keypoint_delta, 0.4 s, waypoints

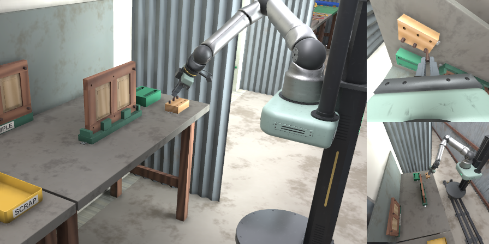R -1 594 1720, -47 85 25, 0 28 -96, 10. Base. Camera 690, 2 39 92, 100 -6 0

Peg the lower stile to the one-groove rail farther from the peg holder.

R453501393464474498484482530 B500500500
